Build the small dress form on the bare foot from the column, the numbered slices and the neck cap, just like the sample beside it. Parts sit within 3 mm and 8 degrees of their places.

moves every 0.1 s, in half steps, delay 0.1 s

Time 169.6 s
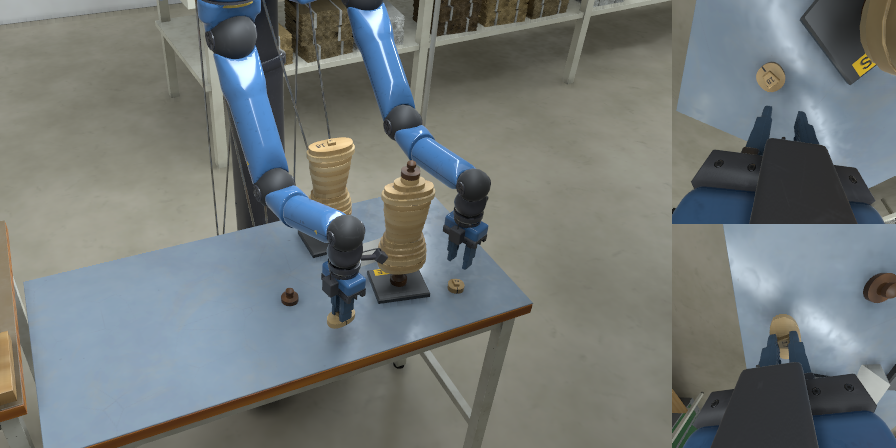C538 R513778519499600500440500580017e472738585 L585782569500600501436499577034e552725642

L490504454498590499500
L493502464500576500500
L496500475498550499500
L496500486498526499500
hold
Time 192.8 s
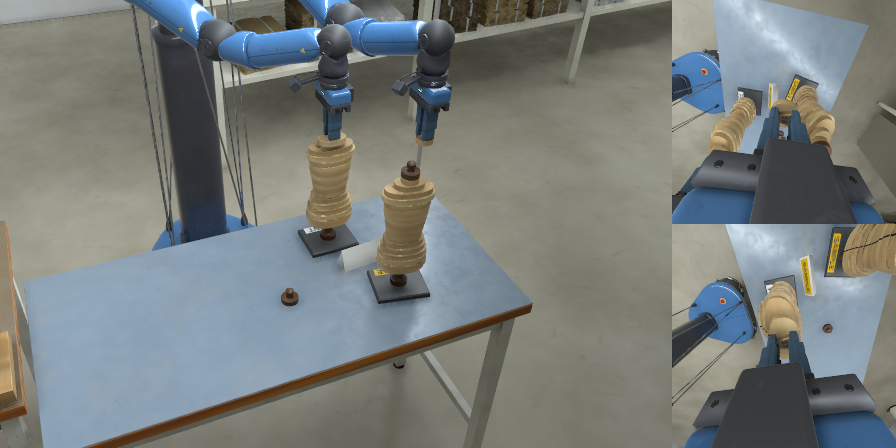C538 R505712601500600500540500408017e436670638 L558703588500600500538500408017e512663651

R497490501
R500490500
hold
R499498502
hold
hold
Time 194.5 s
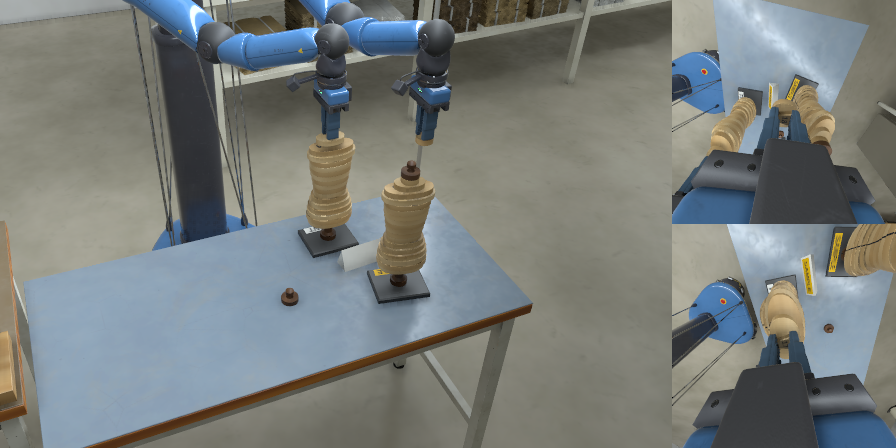C538 R504712602501600500540500408017e436672639 L557703588500600500538500408017e513663651

hold
R498500499
R498488499
R500486500
hold
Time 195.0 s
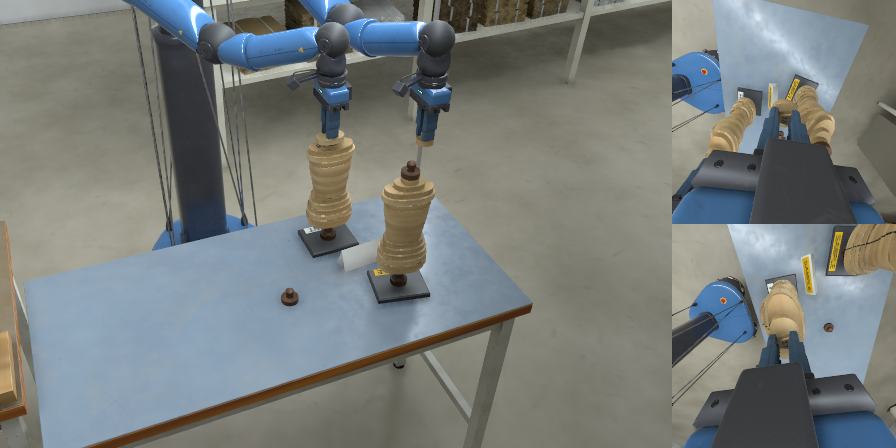C538 R504711602500600500540500408017e436672639 L558703588500600500538500408017e512663651

hold
hold
R500498500
hold
hold
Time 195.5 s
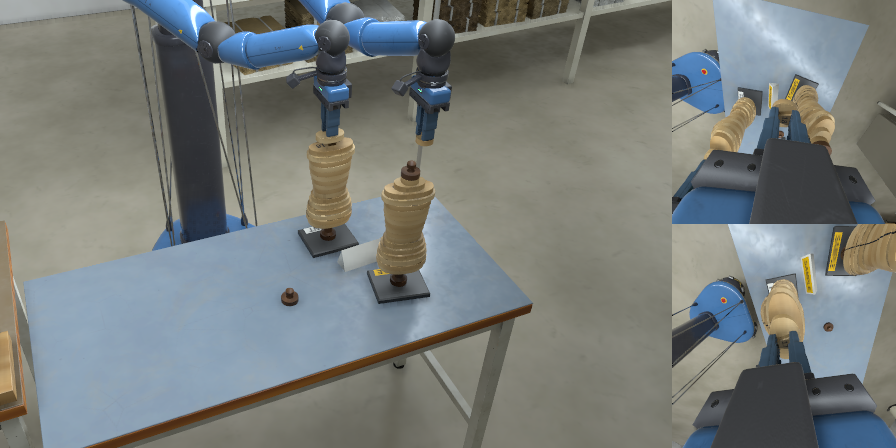C538 R504710602500600500540500408017e436671639 L558703588500600500538500408017e512663651

hold
R502498501
R505498498
R505502498
R503506499
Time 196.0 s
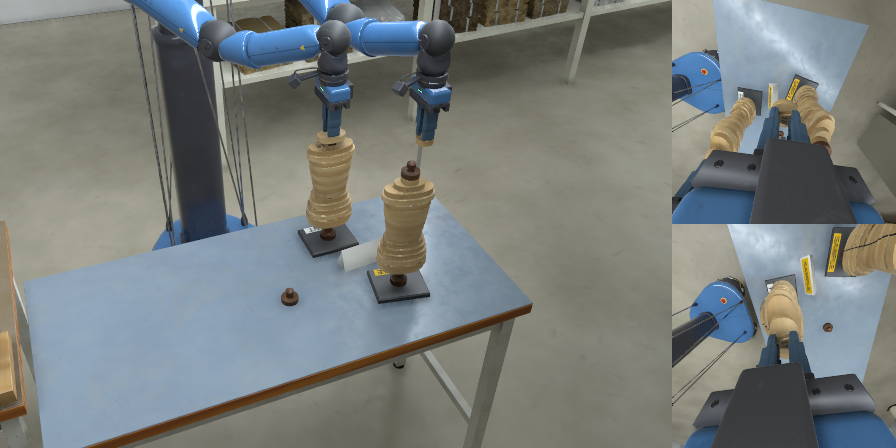C538 R505710602500600500540500408017e436670639 L558703588500600500538500408017e512663651

R502510501
R500512500
R497510501
R497512501
R499516502
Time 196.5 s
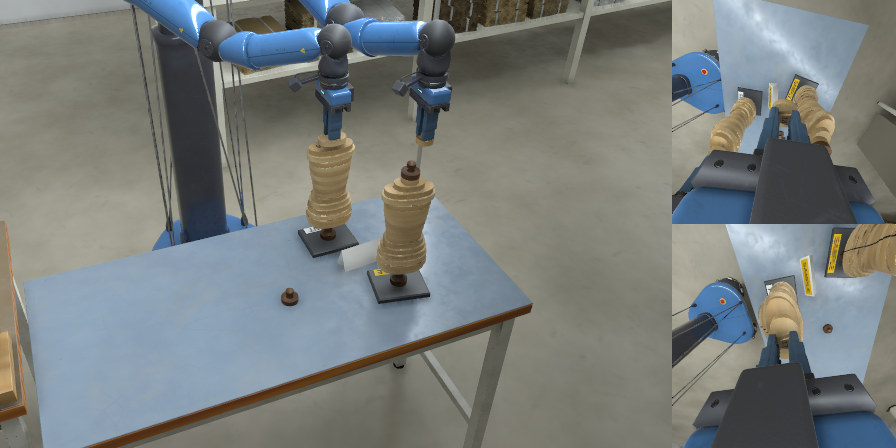C538 R505712602500600500540500408017e436670639 L558703588500600500538500408017e513663651

hold
R498516499
hold
hold
R501500498500500500500
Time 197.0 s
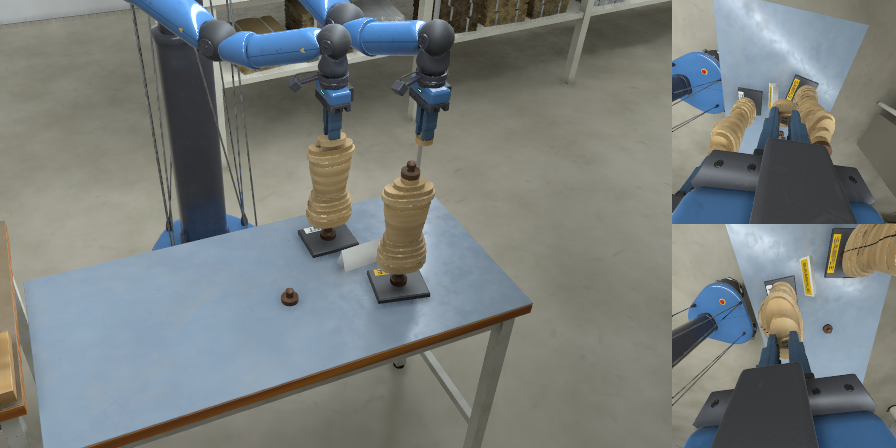C538 R505712602500600500540500408017e436670639 L558703588500600500538500408017e512663651

R500500500
R500502500
hold
hold
hold
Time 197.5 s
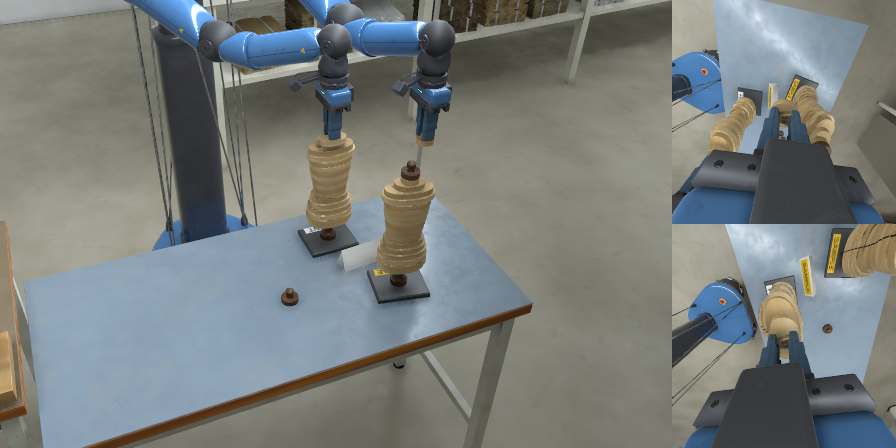C538 R505712602500600500540500408017e436670639 L558703588500600500538500408017e513663651

hold
R500494500
R500488500499500502500
hold
R499496502
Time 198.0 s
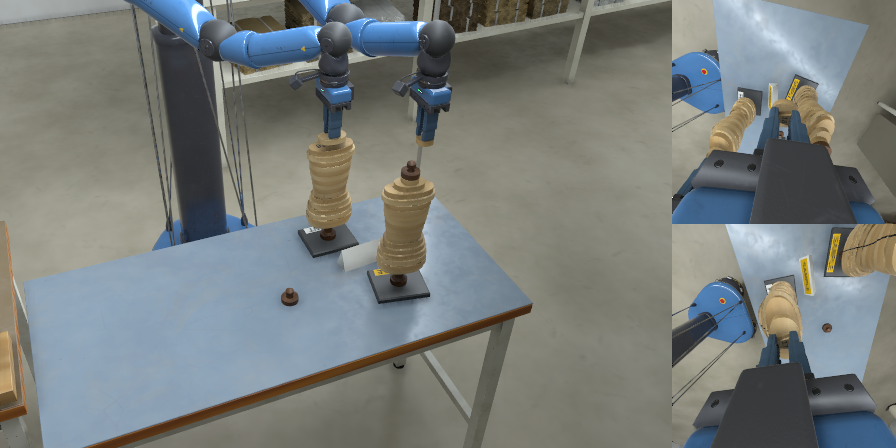C538 R506710602500600500540500408017e437670639 L558703588500600500538500408017e513663651

hold
hold
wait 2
R497498497
R495500496
R497504497503500499500
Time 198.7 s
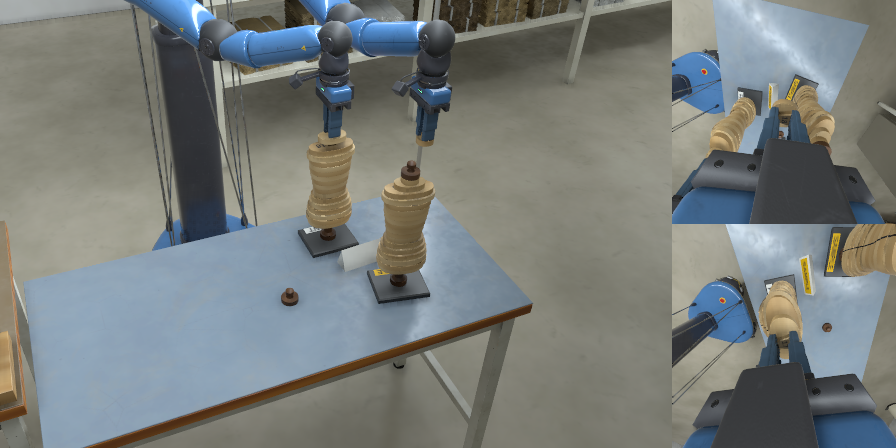C538 R505710602500600500540500408017e437670639 L558703588500600500538500408017e512663651

R500508500
R500510500
R499512502
R499512502
R497516501
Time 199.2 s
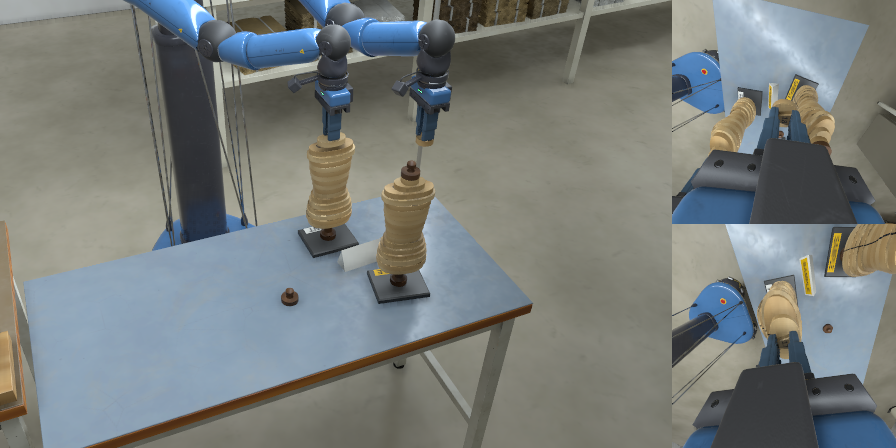C538 R505712601500600501540500408017e436670638 L558703588500600500538500408017e512663651

hold
hold
R500516500499500502500
hold
hold
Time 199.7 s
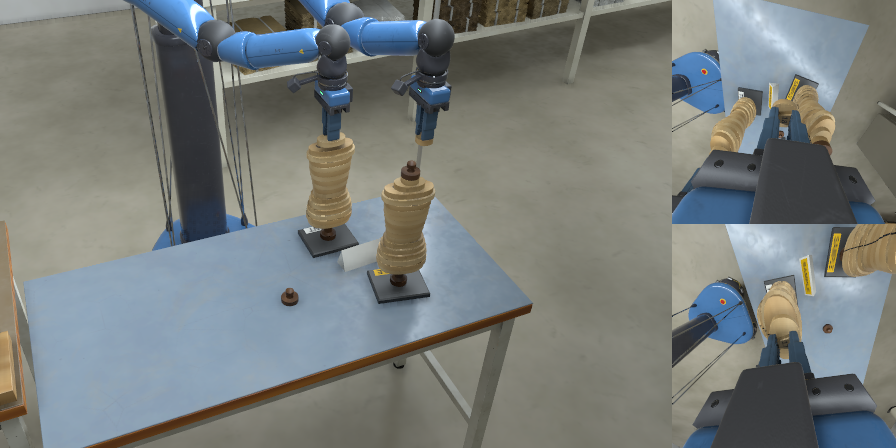C538 R505712601501600500540500408017e436670638 L557703588500600500538500408017e512663651

R498500499
R497488501
R499486504
R499490508
R497496508
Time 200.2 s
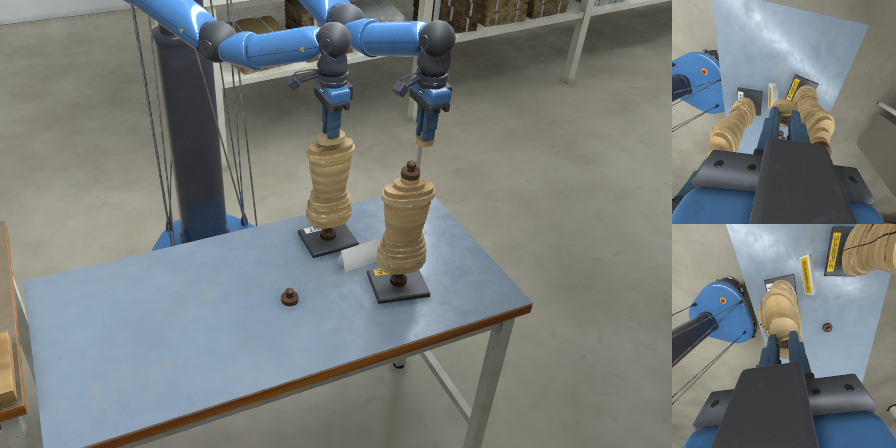C538 R505710601500600500540500408017e436670638 L558703588500600500538500408017e513663651

hold
hold
hold
hold
hold
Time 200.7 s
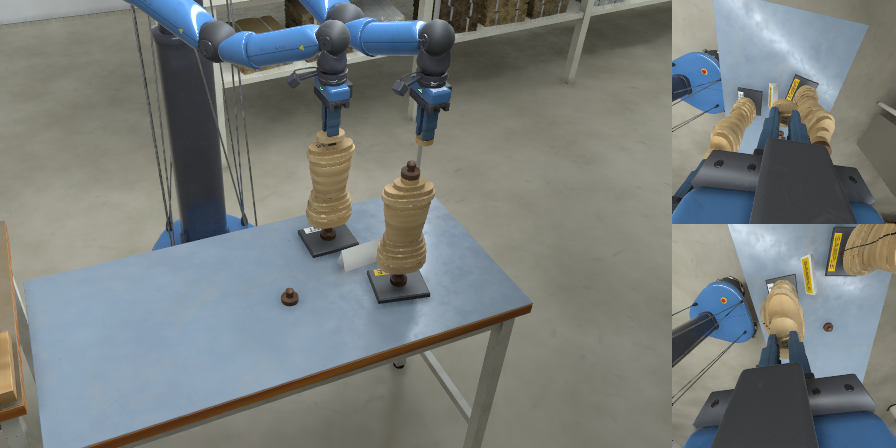C538 R505710602500600500540500408017e436671639 L558703588500600500538500408017e513663651

hold
R501498503
R502500501
R502504501
R500508500
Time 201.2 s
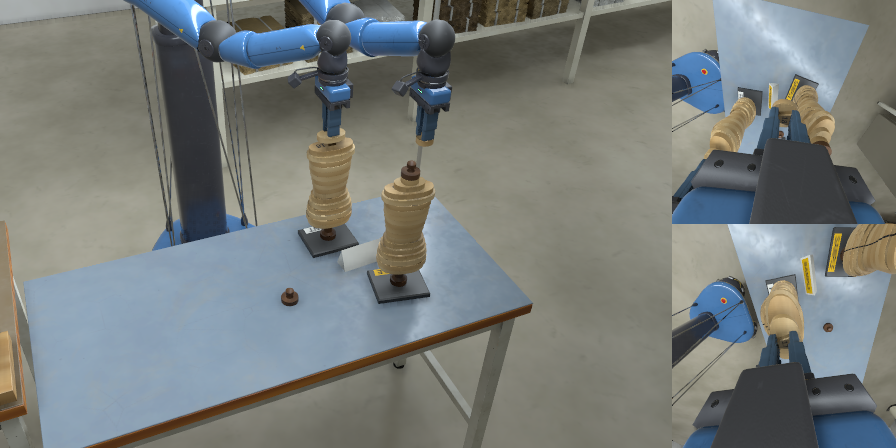C538 R505710602500600500540500408017e436670639 L558703588500600500538500408017e512663651

R500512500
R500512500
R498510499
R497510501
R499508502
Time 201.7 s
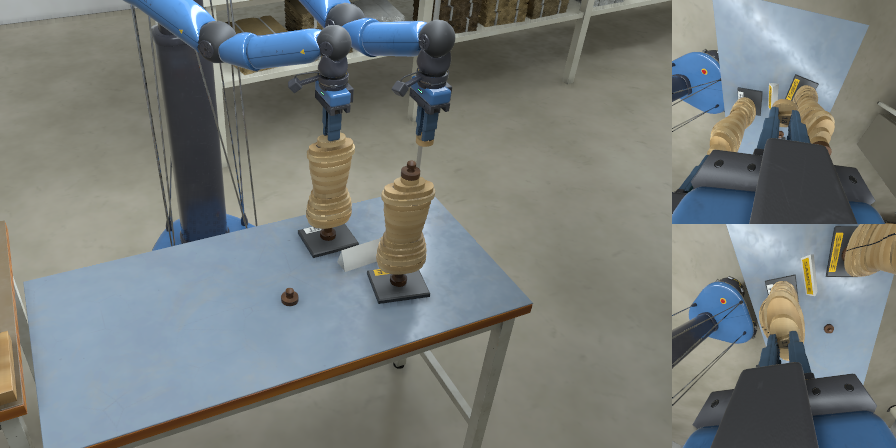C538 R505713602500600500540500408017e436671639 L558703588500600500538500408017e512663651

hold
R500500500
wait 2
R500498500500500500510
R500498500500500500507
hold
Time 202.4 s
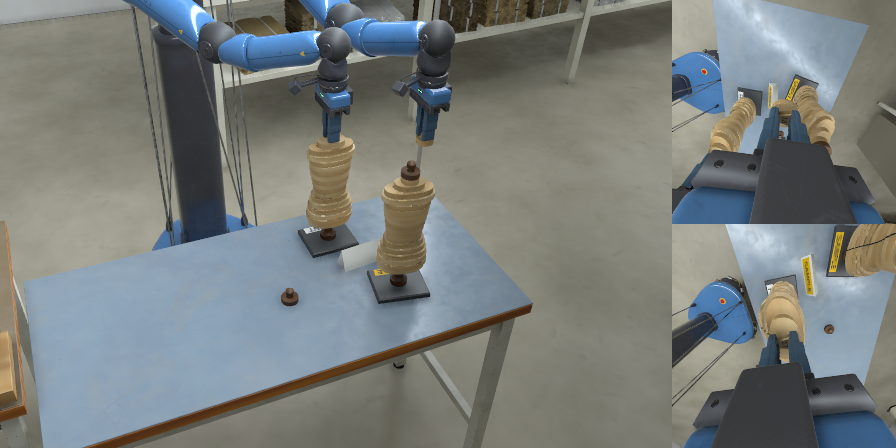C538 R505714602500600500540500408017e436672639 L558703588500600500538500408017e513663651

hold
hold
R499496502500500500510
R499486502
R497476497500500500534 L496500499
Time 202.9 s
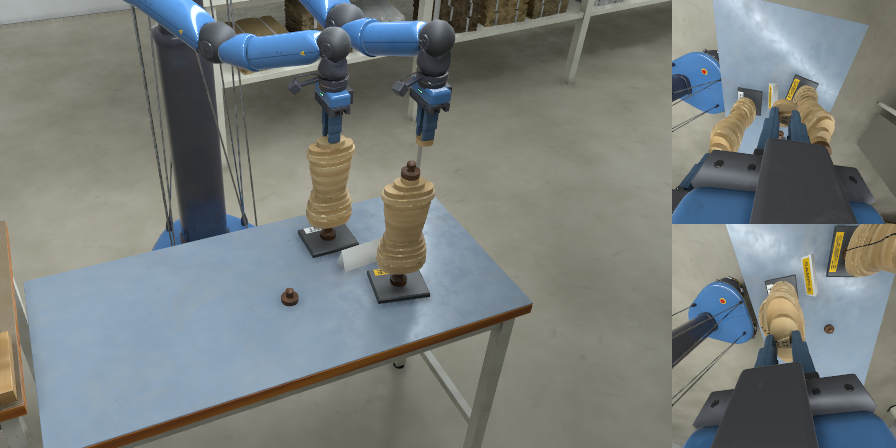C538 R505713602500600500540500408024e436671639 L558703588500600500538500408017e513663651

R482476479 L477500492
R463482460 L455502483
R445498445 L434502471
R432514434 L417502465
R419536434500502500500 L402502458
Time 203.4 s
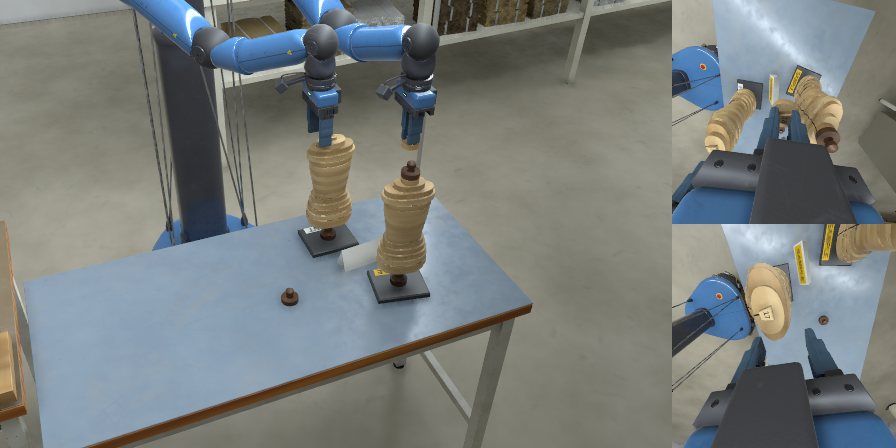C538 R496710593500600500540500408058e432673635 L547703583500600500538500408017e508666650

R413554440500504500500 L391504454
R409570452500508500500 L383502453
R407582462500510500500 L378500456
R409590471500512500500 L374500459
R408592477499516502500 L373498458
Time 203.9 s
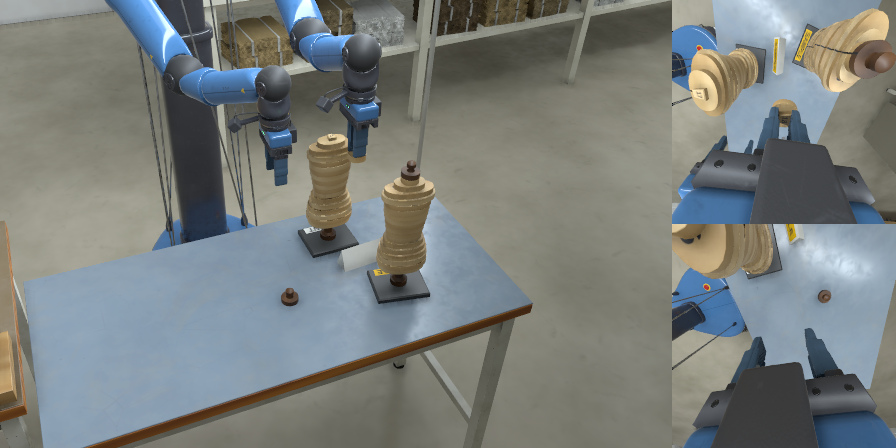C538 R471728578501600501534500406058e416689630 L515704570500600500538500408017e492669643

R409596481499518502500 L372498460
R410598484498518499500 L376498462
R412596487498518499500 L389496466
R412596487500520500500 L406496472
R413598487500520500500 L437498480
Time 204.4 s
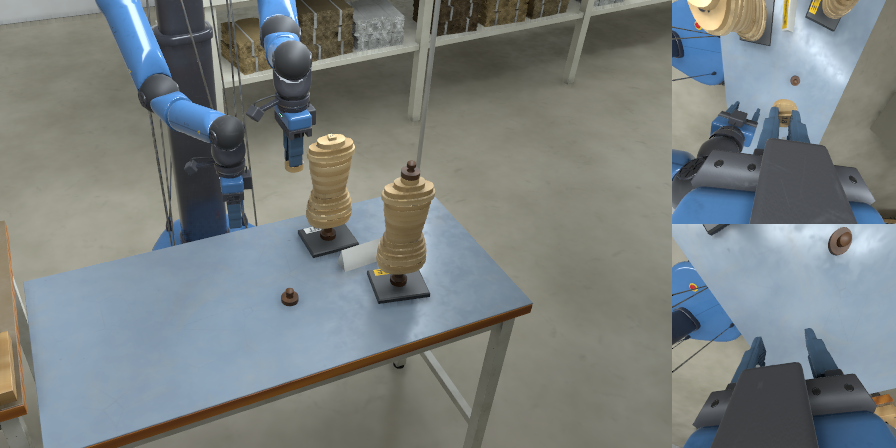C538 R446755573500600500517500401058e398704635 L482704560500600500538500408017e474666637

R413598487499516502500 L468498489
R419590489499514502500 L489498496
R431576491500512500500
R451552494498508499500
R474528495498504499500
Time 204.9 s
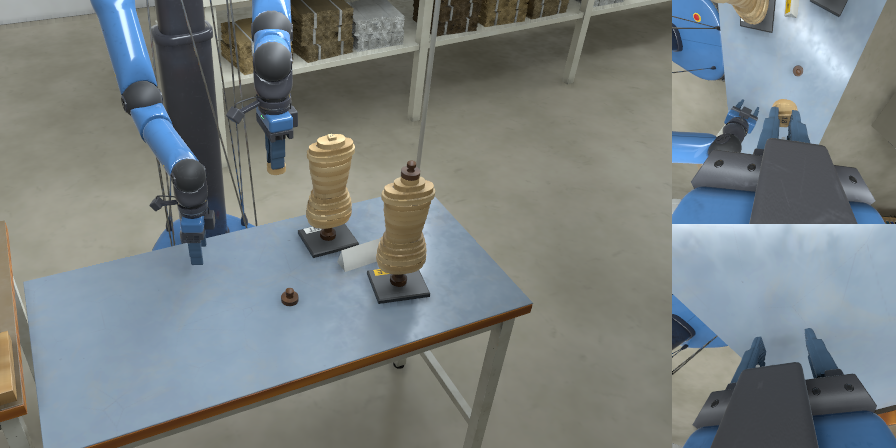C538 R424780570500600501502501400058e386710638 L475704558500600500538500408017e469662635

R490512499
hold
hold
hold
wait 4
B501501500
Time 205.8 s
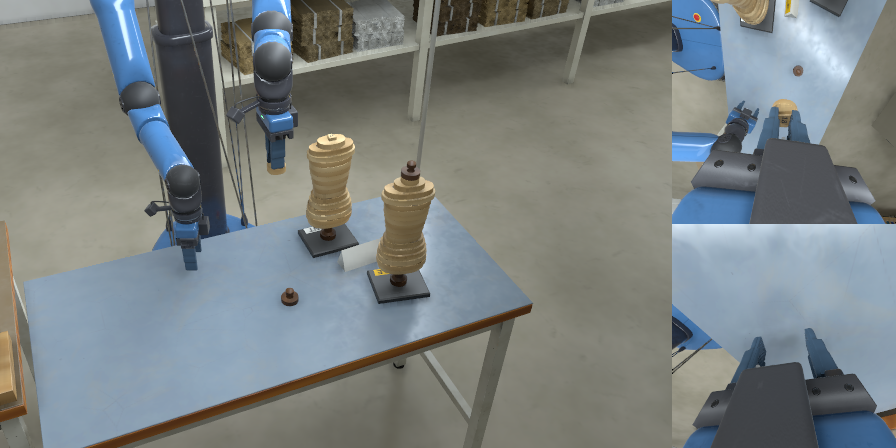C538 R422782569500600500501500400058e385711639 L475704558500600500538500408017e469662635

B505504500
B510508500
B514511500
B518515500
B523518500
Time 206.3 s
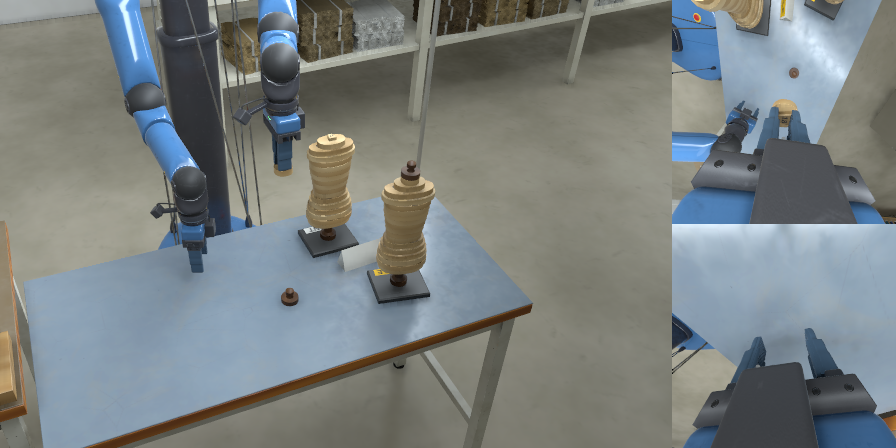C538 R427782566501600500501500400058e389711636 L480703555500600500538500408017e473662633

B526521500
B528522500
B529523500
B529523500
L500500500 B528523500
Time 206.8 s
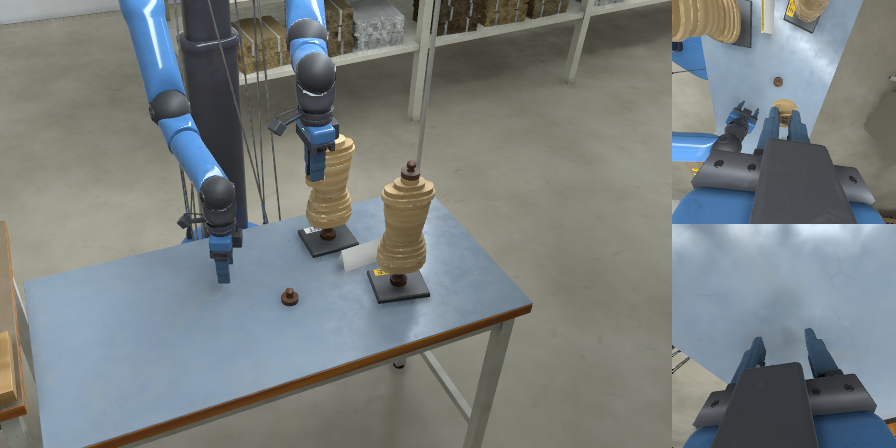C538 R445782557500600500502500400058e405711628 L498704546500600500538500408017e490662624

B527522500
B525521500
B522518500
B519515500
B515511500
